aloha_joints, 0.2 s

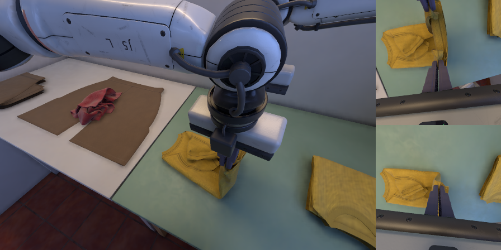R joints 129 23 -125 91 -54 81 80, 462 -145 965, -6 -7 -100, -47 -88 9, 4. L joints 111 7 -88 109 -80 81 75, 334 -75 965, 15 -15 -98, -48 -87 6, 4. Torso joints 289. Base. Head 3 45. Camera 151 5 1260, 71 4 -71, 5 -100 0
[1.934, 0.124, -1.538, 1.911, -1.388, 1.412, 1.305, 0.03, 2.245, 0.409, -2.175, 1.589, -0.937, 1.407, 1.391, 0.03, 0.289, 0.000, 0.000, 0.000, 0.053, 0.787]

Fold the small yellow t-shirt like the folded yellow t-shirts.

[1.934, 0.127, -1.537, 1.911, -1.387, 1.412, 1.302, 0.04, 2.244, 0.404, -2.174, 1.584, -0.935, 1.409, 1.391, 0.00, 0.289, 0.000, 0.000, -0.004, 0.053, 0.788]
